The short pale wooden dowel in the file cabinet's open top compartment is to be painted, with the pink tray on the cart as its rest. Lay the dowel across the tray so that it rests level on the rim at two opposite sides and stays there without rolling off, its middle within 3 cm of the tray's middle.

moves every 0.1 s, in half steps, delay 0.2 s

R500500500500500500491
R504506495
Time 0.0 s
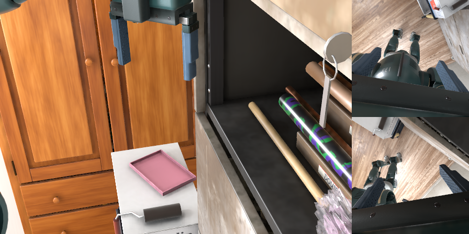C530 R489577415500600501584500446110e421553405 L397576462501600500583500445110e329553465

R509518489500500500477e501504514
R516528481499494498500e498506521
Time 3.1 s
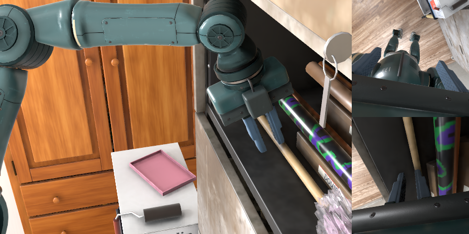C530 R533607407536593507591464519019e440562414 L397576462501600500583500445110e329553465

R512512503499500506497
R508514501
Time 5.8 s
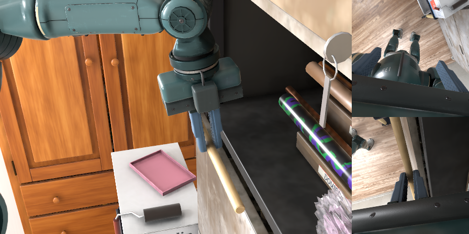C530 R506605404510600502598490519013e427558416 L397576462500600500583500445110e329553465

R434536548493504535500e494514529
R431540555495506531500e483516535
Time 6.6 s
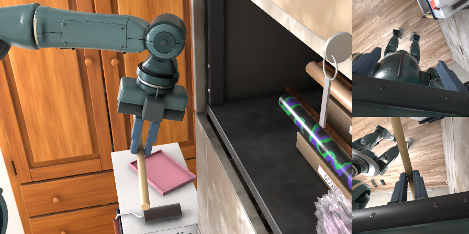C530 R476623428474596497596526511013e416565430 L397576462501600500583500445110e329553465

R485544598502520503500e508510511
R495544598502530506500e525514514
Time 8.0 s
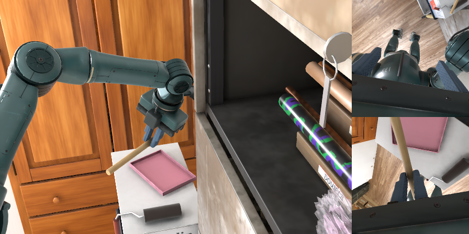C530 R476663497466590526571543443013e431591449 L397576462501600500583500445110e329553465

R517568550507526502500e510562517
R514556539504516499500
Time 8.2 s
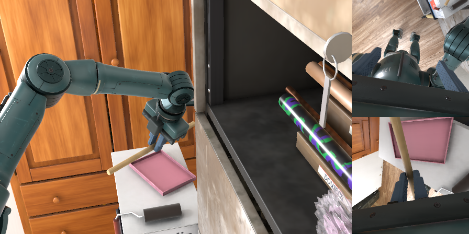C530 R477672504468589532561546435013e433598452 L397576462501600500583500445110e329553465

R510540527
R508524514
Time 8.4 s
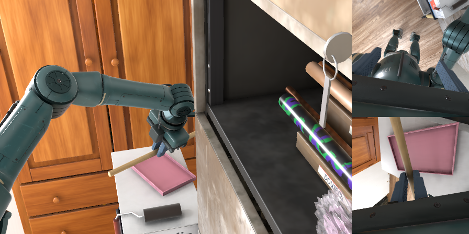C530 R479680510470588538553548430013e435605454 L397576462501600500583500445110e329553465

hold
R503502500
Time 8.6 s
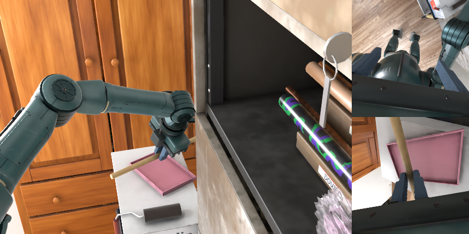C530 R480684513471587539551548429013e436610454 L397576462501600500583500445110e329553465

hold
hold
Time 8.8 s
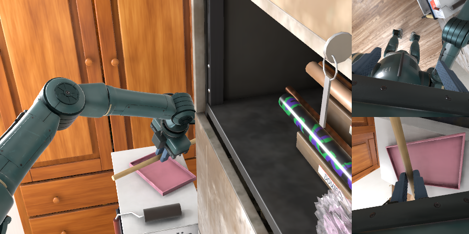C530 R480686514472587539551549429013e437611454 L397576462501600500583500445110e329553465

R500508500
R498518501
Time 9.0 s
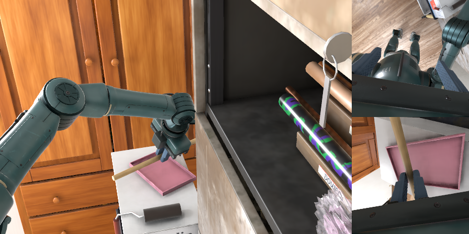C530 R480686514472587539551548429013e437611454 L397576462501600500583500445110e329553465

R498526501500502500500
R500530503e495526506
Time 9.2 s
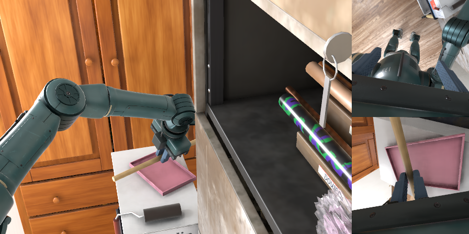C530 R480687514472588539551548429013e437611454 L397576462501600500583500445110e329553465

R498530501e495528506
R498524501
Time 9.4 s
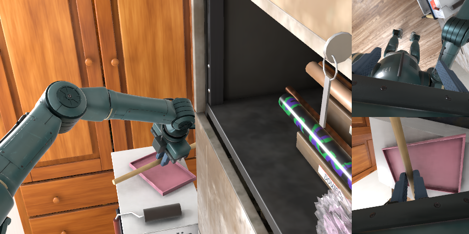C530 R480690514472587540551548429013e437613455 L397576462500600500583500445110e329553465

R500516500
R500510500
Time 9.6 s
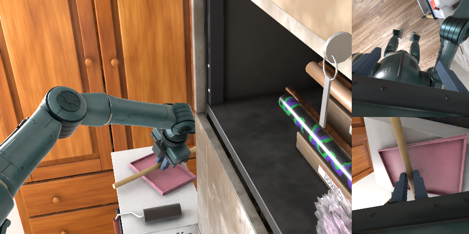C530 R480693514472588539551548429013e437616455 L397576462501600500583500445110e329553465

hold
hold
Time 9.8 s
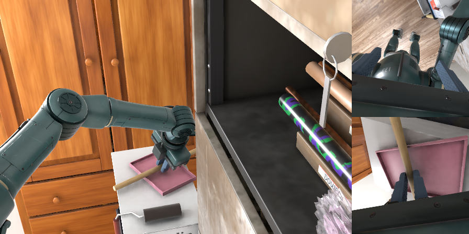C530 R480695514472588540551548429013e437617455 L397576462501600500583500445110e329553465

R500500500500500500515
hold
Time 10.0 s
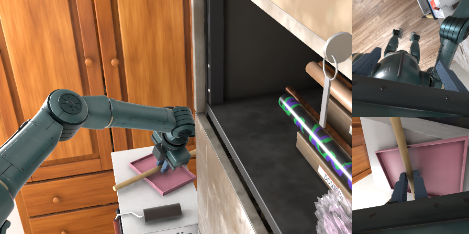C530 R480695514472587540551548429013e437618455 L397576462501600500583500445110e329553465

hold
hold
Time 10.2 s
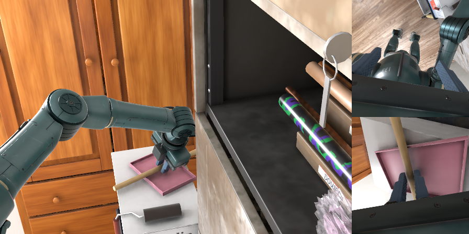C530 R480695514472587540551548429020e437618455 L397576462501600500583500445110e329553465

hold
R502494496
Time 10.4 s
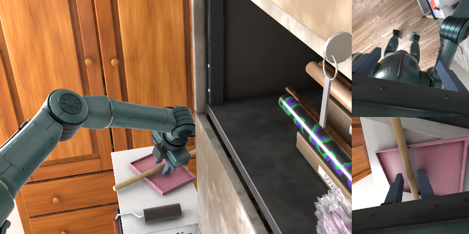C530 R480695514472587540551548429028e437618455 L397576462501600500583500445110e329553465

R506484491
R512468486
R519454481500500500509
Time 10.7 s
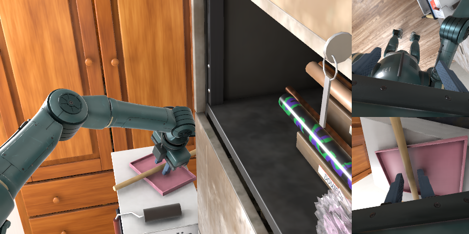C530 R480695514472587540551548429028e437617455 L397576462501600500583500445110e329553465

R524442475
R527436473500500500511
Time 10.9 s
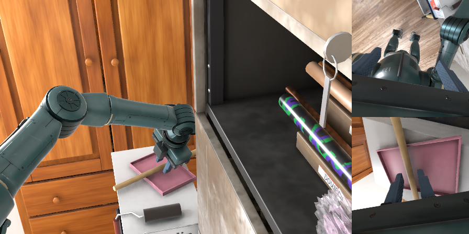C530 R481691513472587540551549429028e437615455 L397576462501600500583500445110e329553465

R527436473
R525442474
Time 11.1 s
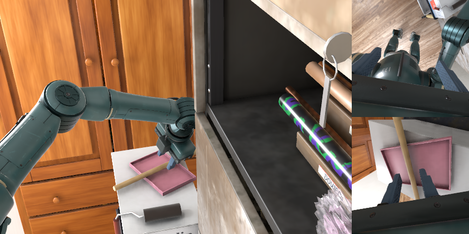C530 R484685510472587540551549429037e437611454 L397576462500600500583500445110e329553465

R520456480
R513474488
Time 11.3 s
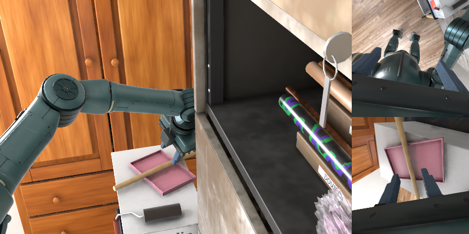C530 R487678507472587540551549429043e438607453 L397576462501600500583500445110e329553465

R504488495498500501500
R502496499498500501503
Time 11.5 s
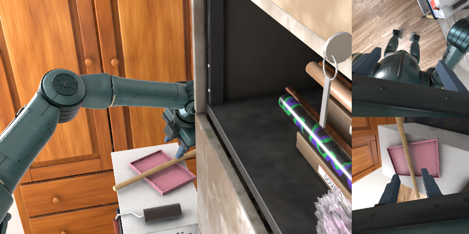C530 R489673505472587540551549429043e439605452 L397576462501600500583500445110e329553465

R500500500500500500500
hold
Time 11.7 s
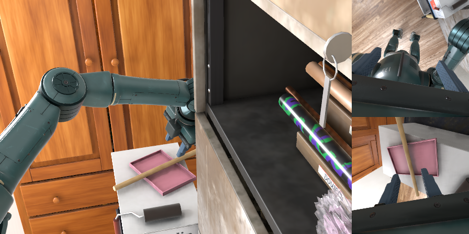C530 R490671504472588540551548429043e440604451 L397576462501600500583500445110e329553465

hold
hold
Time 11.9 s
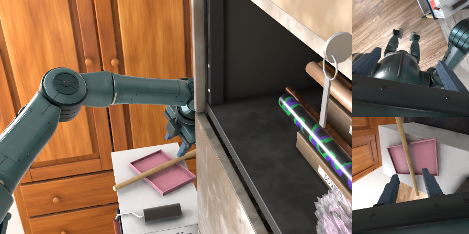C530 R490671504472588539551548429046e440604451 L397576462501600500583500445110e329553465

hold
hold
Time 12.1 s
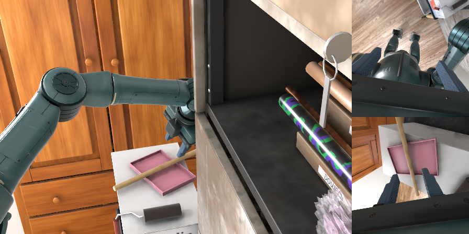C530 R490671504472587540551548429046e440604451 L397576462501600500583500445110e329553465

hold
hold
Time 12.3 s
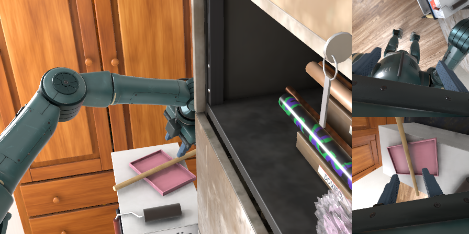C530 R490671504472587540551548429046e440604451 L397576462501600500583500445110e329553465

hold
hold
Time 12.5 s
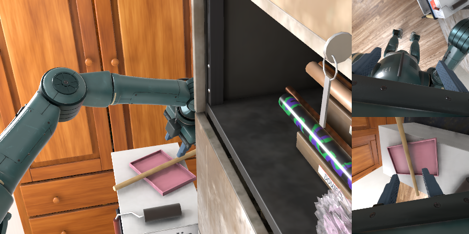C530 R490671504472587540551548429046e440604451 L397576462501600500583500445110e329553465

hold
